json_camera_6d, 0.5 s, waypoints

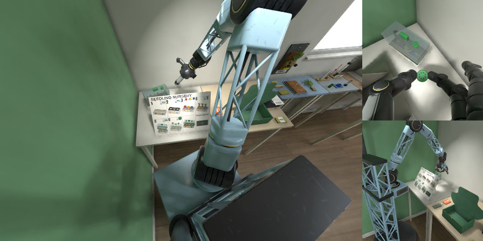R -21 -301 931, -50 24 83, 47 -73 49, 22, tips 0 -24 175, 30 96 176, 0 21 177, -30 96 176. Base. Camera 843, 0 -57 -82
{"arm": {"position": [-0.021, -0.301, 0.931], "rotation": [-0.725, -0.639, -0.257, 0.469, -0.731, 0.495], "gripper": 0.022, "thumb": [0.000, -0.024, 0.175], "index": [0.030, 0.096, 0.176], "middle": [0.000, 0.021, 0.177], "ring": [-0.030, 0.096, 0.176]}, "base": [0.000, 0.000, 0.000]}

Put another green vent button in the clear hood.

{"arm": {"position": [-0.190, -0.281, 0.938], "rotation": [-0.815, -0.380, -0.437, 0.084, -0.824, 0.561], "gripper": 0.007, "thumb": [0.000, -0.012, 0.171], "index": [0.030, 0.095, 0.176], "middle": [0.000, 0.002, 0.170], "ring": [-0.030, 0.096, 0.176]}, "base": [0.000, 0.000, 0.000]}
